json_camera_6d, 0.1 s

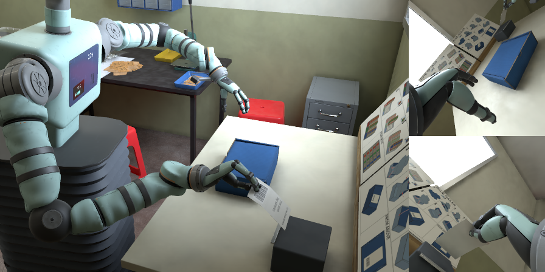R 115 115 885, 85 51 -14, 36 -74 -56, 0, tips 12 36 103, 18 42 106, 1 43 104. L 101 -89 1337, 18 93 32, -73 -9 68, 75, tips 12 4 105, 18 -83 106, 3 -83 105. Base. Camera 1462, 2 -88 -47
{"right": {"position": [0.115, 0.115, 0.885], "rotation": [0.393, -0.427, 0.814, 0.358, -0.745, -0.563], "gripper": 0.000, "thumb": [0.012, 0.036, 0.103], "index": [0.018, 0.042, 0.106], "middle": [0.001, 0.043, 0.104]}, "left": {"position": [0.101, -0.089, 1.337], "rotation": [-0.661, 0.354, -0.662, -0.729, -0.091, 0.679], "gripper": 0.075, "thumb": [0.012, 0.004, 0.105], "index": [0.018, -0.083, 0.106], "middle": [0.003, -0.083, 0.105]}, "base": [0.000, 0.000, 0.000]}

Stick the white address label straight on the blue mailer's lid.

{"right": {"position": [0.114, 0.103, 0.907], "rotation": [0.384, -0.421, 0.822, 0.361, -0.750, -0.554], "gripper": 0.000, "thumb": [0.019, 0.069, 0.081], "index": [0.015, 0.016, 0.090], "middle": [0.005, 0.032, 0.098]}, "left": {"position": [0.115, -0.081, 1.319], "rotation": [-0.753, 0.353, -0.556, -0.630, -0.141, 0.764], "gripper": 0.055, "thumb": [0.012, -0.006, 0.105], "index": [0.018, -0.072, 0.106], "middle": [0.003, -0.071, 0.105]}, "base": [0.000, 0.000, 0.000]}
